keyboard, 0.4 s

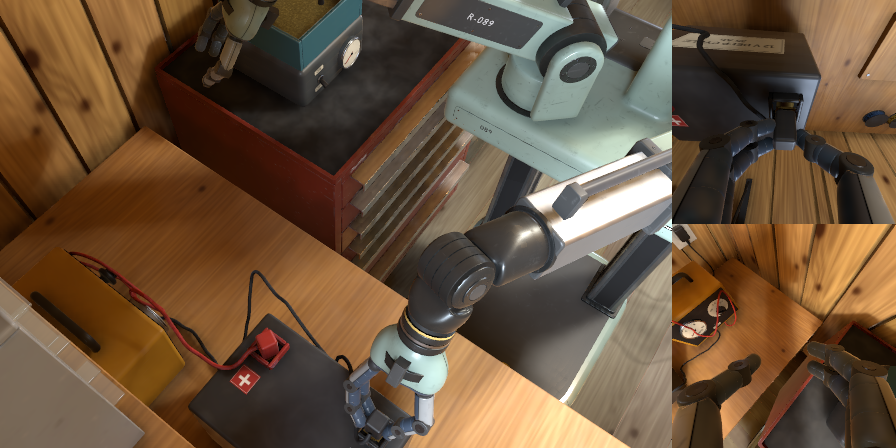R -196 706 706, -57 82 -7, -12 0 99, 50, tips 0 -34 145, 12 33 147, -12 33 147. L 49 786 186, -29 87 -40, 81 -1 -59, 18, tips 0 19 145, 12 -17 146, -12 -17 146. Camera 1030, 0 86 51, 100 0 0

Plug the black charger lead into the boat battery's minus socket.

L> d1 f8 e10 x15
